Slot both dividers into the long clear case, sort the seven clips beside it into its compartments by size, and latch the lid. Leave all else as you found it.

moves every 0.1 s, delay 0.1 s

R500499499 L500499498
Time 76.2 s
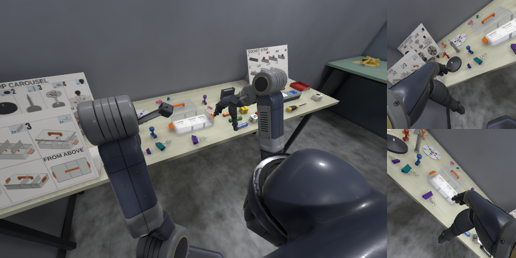C542 R535593367500600500443500582096t515488623i521606624m504606625r487607622l472604602e570609317 L457584319500600500557500418096t515512623i521394624m504394625r487393622l472396602e485600264

L496499496
L489498492500499500500e501499500
L479497486500497500500e503496501
L470494479501496500500e506491502
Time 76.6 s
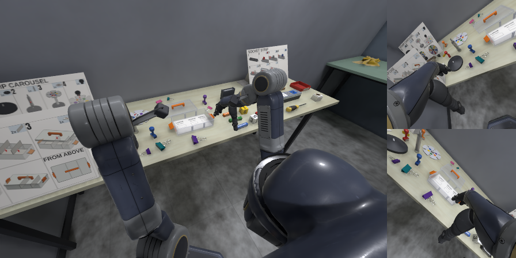C542 R535593367500600500443500582096t515488623i521606624m504606625r487607622l472604602e570609317 L452584316500600500559500419096t515512623i521394624m504394625r487393622l472396602e486599264

L463493474501495500500e510485503
L459493472500495500500e512480505
L458493471499495501500e512474507
L458493471500495501500e510469509
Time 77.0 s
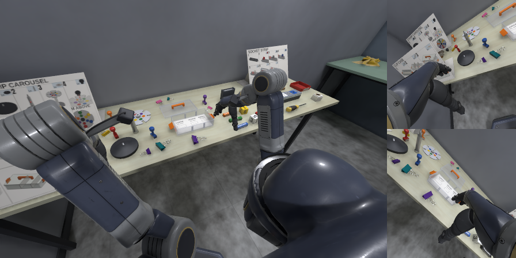C542 R535593367500600500443500582096t515488623i521606624m504606625r487607622l472604602e570609317 L435581305500600500565500424096t515512623i521394624m504394625r487393622l472396602e490591267

L458493471500494500500e508464511
L457493471500494501500e504459512
L457493471500494501500e501454512
L457493471499495501500e489460516
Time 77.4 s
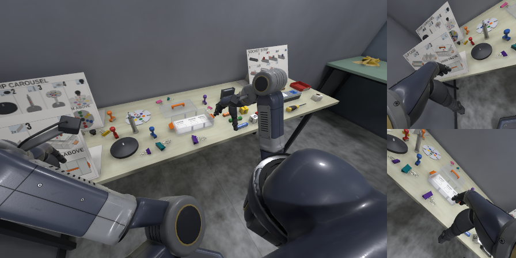C542 R535593367500600500443500582096t515488623i521606624m504606625r487607622l472604602e570609317 L419578294500600501570500429096t515512623i521394624m504394625r487393622l472396602e493578271

L457493471499495501500e473471520
L456493471500494501500e465476520
L457493471500494500500
L458492471500495500500
